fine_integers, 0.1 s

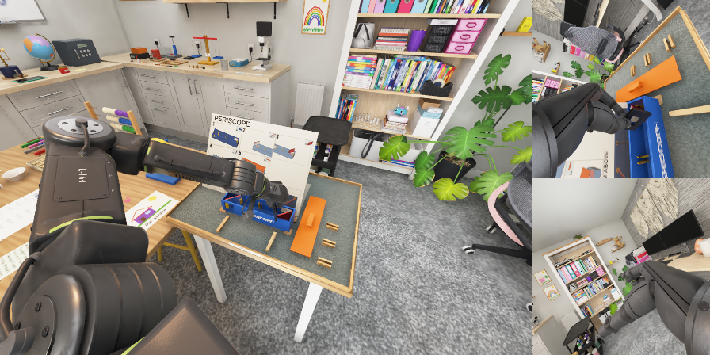R 431 -371 366, 62 77 -15, 77 -56 31, 81, tips 13 -10 103, 18 89 104, 3 90 105, -11 90 102, -24 88 86. L 473 312 124, 25 27 -93, -76 65 -1, 0, tips 13 -33 105, 13 -47 106, 6 -37 57, -9 -34 51, -18 -34 46. Base. Head 40 39. Camera 117 55 595, 60 49 -63, 64 -77 0
43144,-37053,36634,-17627,-12151,-17622,8060,1253,-1035,10329,1775,8899,10427,330,8962,10528,-1055,8990,10218,-2366,8784,8576,47292,31235,12374,-11612,25353,2047,0,1263,-3331,10484,1342,-4682,10589,553,-3691,5659,-868,-3443,5051,-1801,-3378,4623,0,0,0,6912,6839

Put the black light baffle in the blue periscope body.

43183,-37061,36609,-17633,-12125,-17621,8060,1252,-1034,10329,1776,8898,10428,330,8961,10529,-1056,8989,10218,-2367,8784,8577,47672,35790,12310,-7992,26294,1471,21,1336,-3978,10293,1436,-4040,10388,550,-3687,5645,-884,-3459,5016,-1765,-3379,4637,1,1,1,6886,6844
